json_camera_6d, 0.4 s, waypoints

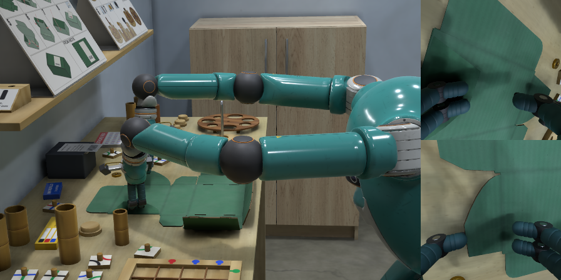R -175 89 1810, 0 100 8, -9 8 -99, 50, tips 0 -35 131, 12 31 131, -12 31 131. L -196 134 1671, -12 64 76, -23 -76 61, 48, tips 0 33 129, 12 -33 131, -12 -31 131. Base. Camera 635, -3 -96 -29
{"right": {"position": [-0.175, 0.089, 1.810], "rotation": [0.996, 0.004, -0.095, -0.095, 0.081, -0.992], "gripper": 0.050, "thumb": [0.000, -0.035, 0.131], "index": [0.012, 0.031, 0.131], "middle": [-0.012, 0.031, 0.131]}, "left": {"position": [-0.196, 0.134, 1.671], "rotation": [-0.965, 0.100, -0.241, -0.230, -0.761, 0.606], "gripper": 0.048, "thumb": [0.000, 0.033, 0.129], "index": [0.012, -0.033, 0.131], "middle": [-0.012, -0.031, 0.131]}, "base": [0.000, 0.000, 0.000]}

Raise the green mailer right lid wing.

{"right": {"position": [-0.178, 0.080, 1.785], "rotation": [0.996, 0.002, -0.093, -0.093, 0.067, -0.993], "gripper": 0.040, "thumb": [0.000, -0.026, 0.127], "index": [0.012, 0.032, 0.131], "middle": [-0.012, 0.031, 0.131]}, "left": {"position": [-0.197, 0.143, 1.675], "rotation": [-0.966, 0.100, -0.239, -0.227, -0.772, 0.594], "gripper": 0.050, "thumb": [0.000, 0.033, 0.129], "index": [0.012, -0.032, 0.131], "middle": [-0.012, -0.037, 0.133]}, "base": [0.000, 0.000, 0.000]}
